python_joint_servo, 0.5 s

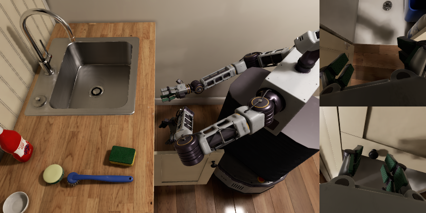R joints 47 4 -83 69 -108 -14 -113, 584 302 608, 47 88 1, 1 1 -100, 58. L joints 69 73 -113 118 29 -77 -49, 427 454 467, 25 51 -82, 90 -45 0, 112. Torso joints 77. Camera -31 941 1792, 40 -39 -83, -71 -70 -1
right.servo_j([0.818, 0.068, -1.454, 1.206, -1.893, -0.240, -1.973])
right.gripper.move(0.058)
left.servo_j([1.206, 1.278, -1.972, 2.059, 0.512, -1.345, -0.847])
left.gripper.move(0.112)
torso.move(0.077)

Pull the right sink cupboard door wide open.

right.servo_j([0.950, -0.161, -1.607, 0.854, -1.952, -0.343, -1.714])
left.servo_j([1.205, 1.277, -1.972, 2.059, 0.511, -1.346, -0.846])
